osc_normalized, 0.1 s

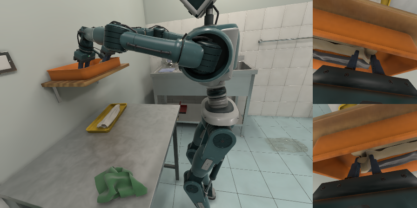R 693 -135 1193, 51 6 -86, -1 100 6, 28. L 697 81 1190, 50 -5 -87, 3 100 -4, 35. Base. Camera 66 767 1330, 28 -86 -42, -96 -26 -10

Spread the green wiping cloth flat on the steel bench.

[0.002, -0.021, 0.000, 0.000, 0.000, 0.000, 0.02, 0.001, 0.018, -0.002, 0.000, 0.000, 0.000, 0.02, 0.000, 0.000, 0.000]
